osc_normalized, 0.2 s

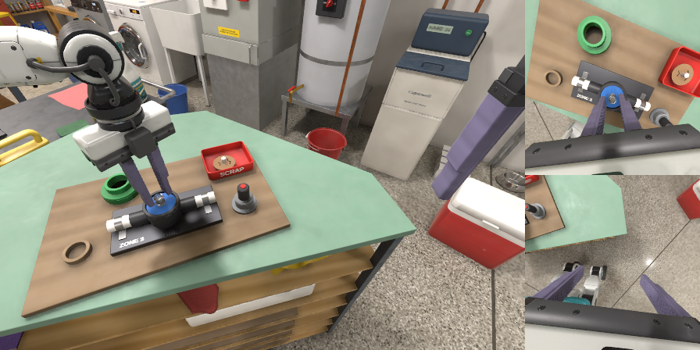R 356 -259 250, 0 0 -100, 0 -100 0, 128. L 452 234 94, 0 0 -100, 81 -58 0, 29. Base. Camera 152 6 456, 71 5 -70, 7 -100 0

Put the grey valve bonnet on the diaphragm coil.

[0.000, 0.000, 0.000, 0.000, 0.000, 0.000, -1.00, 0.032, -0.107, 0.146, 0.000, 0.000, 0.000, 0.55, 0.000, 0.000, 0.000]
